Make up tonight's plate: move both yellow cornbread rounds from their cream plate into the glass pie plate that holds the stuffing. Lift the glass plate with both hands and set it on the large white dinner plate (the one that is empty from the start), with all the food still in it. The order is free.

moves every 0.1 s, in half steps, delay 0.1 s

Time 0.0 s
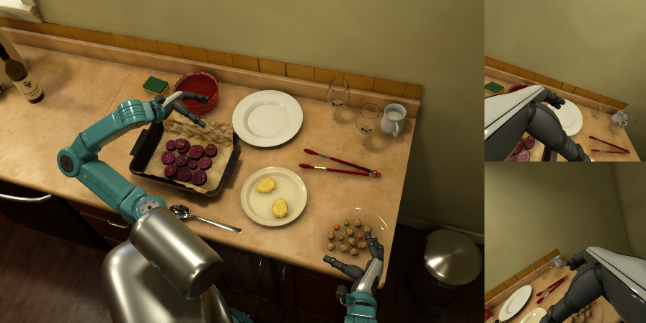C557 R537768354456539581589504546096t515488623i521606624m504606625e526813270 L442764465584553489502478403096t515512623i521394624m504394625e344777437

hold
R502506501e501498486 L502506501
R503522502e503502467 L503522502e493502480
R504540501e504514458 L504538501e490508467
R503550500e505524461 L503548500e491520465
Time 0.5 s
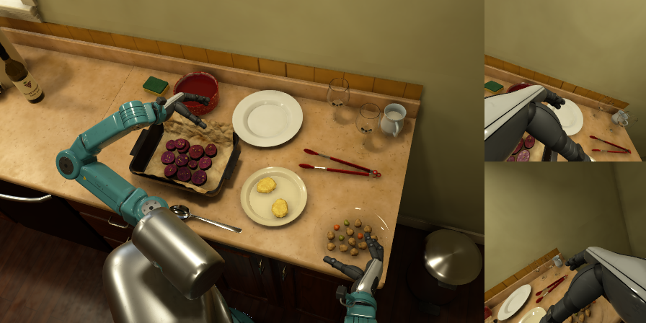C557 R537772354457539581589504546096t515488623i521606624m504606625e527815265 L443768465584553489502477403096t515512623i521394624m504394625e343778434

R500550500e504528465 L500550500500500500500e495530471
R498544499e506526472 L497544500e497532475
R497530498e511520483 L497532498e500530477
R497514498e509508489 L497514498e499516482
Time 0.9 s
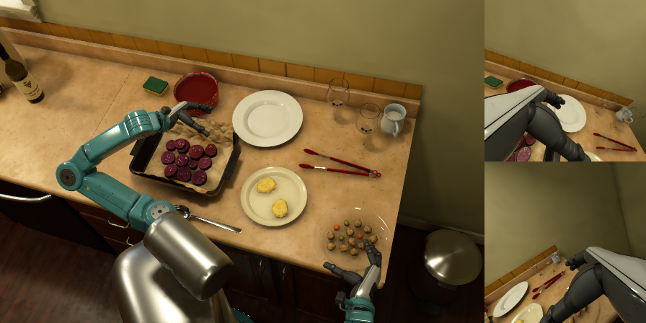C557 R537782354457539581589504546096t515488623i521606624m504606625e529821259 L443778465584553489502478403096t515512623i521394624m504394625e342785428

R497500498e503496492 Le497504490
L496498499
hold
hold
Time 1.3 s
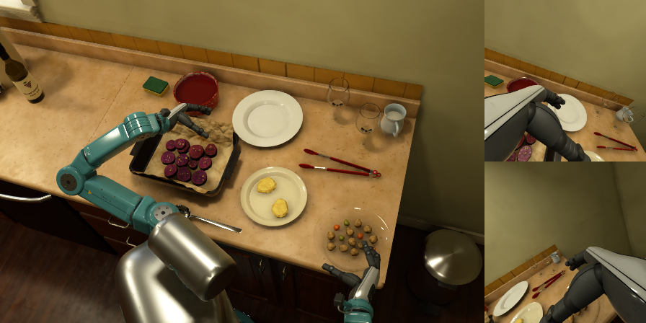C557 R536782354457539581589504546096t515488623i521606624m504606625e529820258 L442778465584553489502478403096t515512623i521394624m504394625e342785426

R502502501
Ri499500500m500496500
Ri497500500m500476497
Ri496500500m501450480
